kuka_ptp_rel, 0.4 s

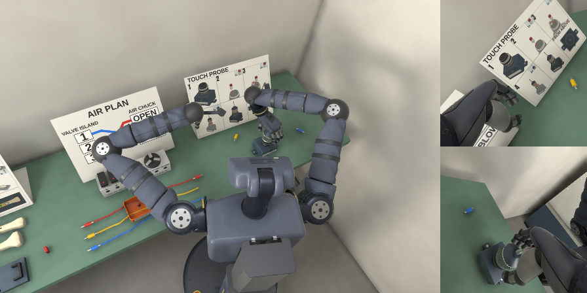R joints 125 19 -123 93 -53 108 4, 459 -166 124, 0 0 -100, -59 -81 0, 64, tips 13 7 124, 22 86 126, 4 86 125, -13 86 122, -28 87 109. L joints 114 48 -88 121 79 -87 72, 485 150 192, 0 0 -100, -100 2 0, 23, tips 15 -28 124, 23 -65 126, 6 -66 126, -10 -41 66, -21 -39 60. Torso joints 583. Base. Camera -262 183 1170, 53 -10 -84, -10 -99 5

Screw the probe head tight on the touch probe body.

R: PTP_REL {A1 1.74, A2 0.07, A3 1.10, A4 -0.94, A5 0.62, A6 2.50, A7 -1.56}
R: GRIP(79.2)
R: SET_thumb({thumb_x 1.1, thumb_y -8.1, thumb_z -0.8})
R: SET_index({index_x 0.2, index_y 9.5, index_z 0.0})
R: SET_middle({middle_x 0.0, middle_y 8.7, middle_z 0.0})
R: SET_ring({ring_x 0.0, ring_y 8.8, ring_z 0.0})
R: SET_little({little_x -0.2, little_y 8.3, little_z -3.0})
L: GRIP(57.8)
L: SET_thumb({thumb_x -0.1, thumb_y 18.0, thumb_z 0.1})
L: SET_index({index_x 0.0, index_y -19.5, index_z -0.3})
L: SET_middle({middle_x 0.0, middle_y -18.5, middle_z -0.3})
